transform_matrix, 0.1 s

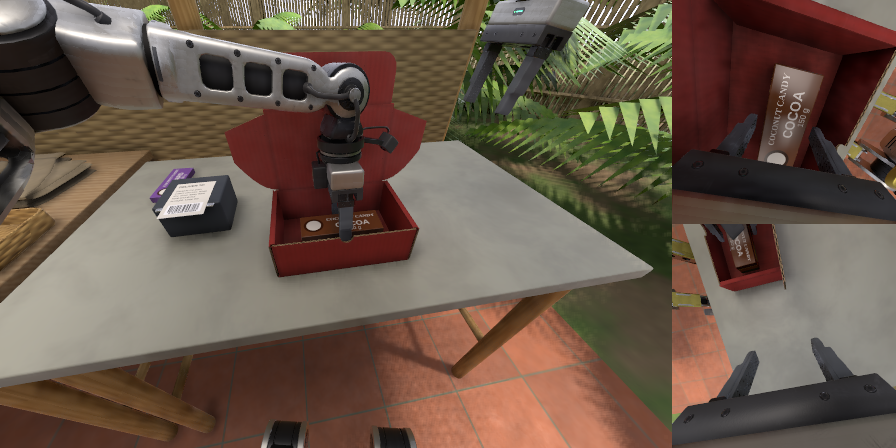R 562 -233 1013, -4 16 -99, 97 22 0, 73. L 442 11 834, -9 -2 -100, -97 -21 9, 73. Base. Head 3 41. Camera 124 4 1105, 75 4 -66, 5 -100 0
right matrix: -0.221 0.975 -0.040 0.562 0.961 0.224 0.164 -0.233 0.168 -0.002 -0.986 1.013; gripper: 0.073
left matrix: 0.215 -0.973 -0.087 0.442 -0.977 -0.214 -0.019 0.011 0.000 0.089 -0.996 0.834; gripper: 0.073
base: 0.000 0.000 0.000
head: 0.048 0.720

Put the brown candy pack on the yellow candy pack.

left matrix: 0.216 -0.973 -0.087 0.441 -0.976 -0.215 -0.020 0.010 0.001 0.089 -0.996 0.836
